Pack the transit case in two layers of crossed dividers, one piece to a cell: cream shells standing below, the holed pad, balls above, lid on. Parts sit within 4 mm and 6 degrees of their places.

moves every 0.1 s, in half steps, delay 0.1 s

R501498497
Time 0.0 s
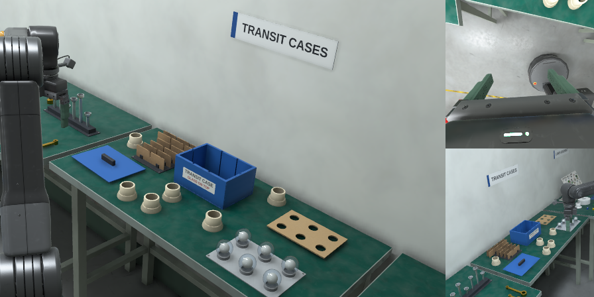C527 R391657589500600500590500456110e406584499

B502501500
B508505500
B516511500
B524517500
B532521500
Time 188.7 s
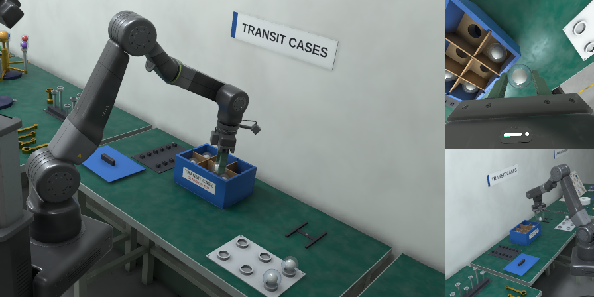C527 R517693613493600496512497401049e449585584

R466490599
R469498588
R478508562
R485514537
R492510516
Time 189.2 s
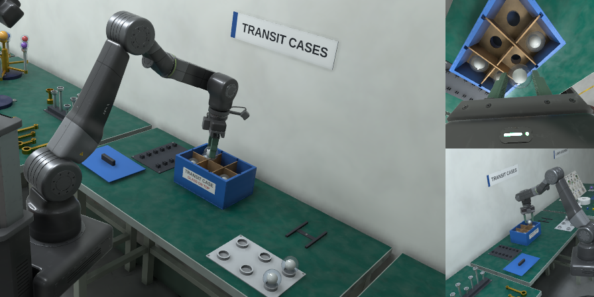C527 R510693635493600496512497401049e446588594

hold
hold
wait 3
R498498496
hold
hold
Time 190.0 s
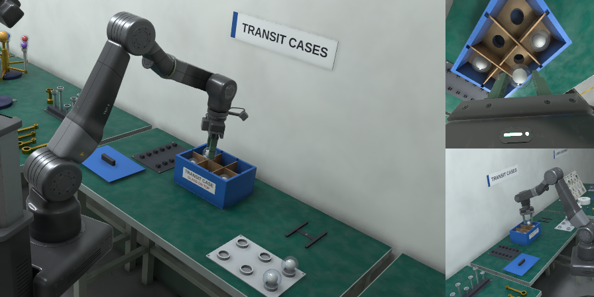C527 R510694636493600496512497401049e447588595

hold
R500520500
R500542500
R500550500
R500542500
R498536499
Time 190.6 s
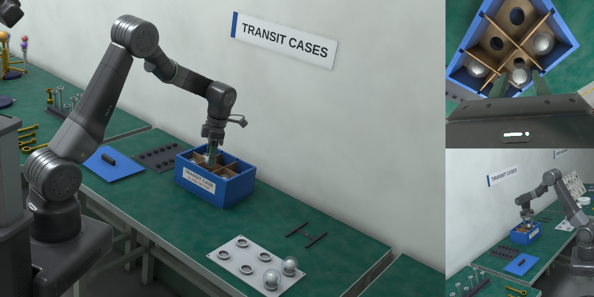C527 R510702637493600496512497401049e449591598

R497532497
R497528497
R498522499
R498516499
R497512497
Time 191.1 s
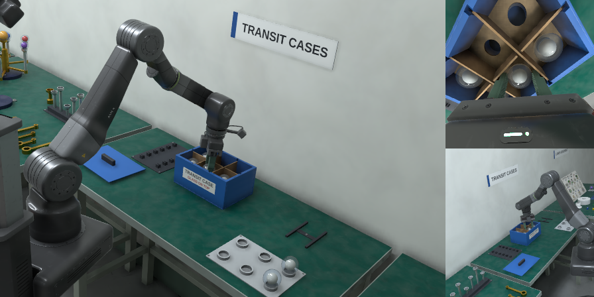C527 R510711636493600496512497401049e452594601

R494506498
R496500499
hold
hold
hold
R498498499500500500510
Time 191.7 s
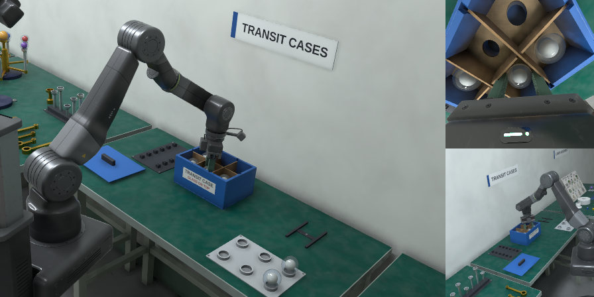C527 R510712636493600497512498401049e453595601

R498498499500500500503
R498496499
R497480497
R498462496
R500442497
R502434494
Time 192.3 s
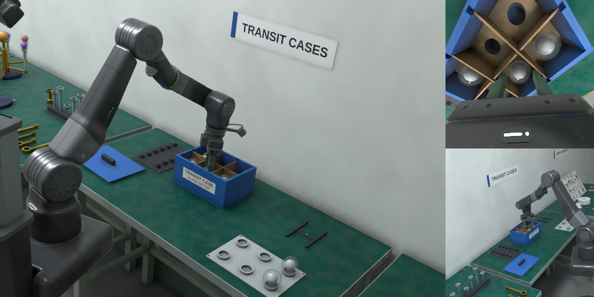C527 R510707636493600497512498401052e451593600

R518450465
R538474431500500497500
R552492411501500496500
R553498406501500496512
R554502405501500496500
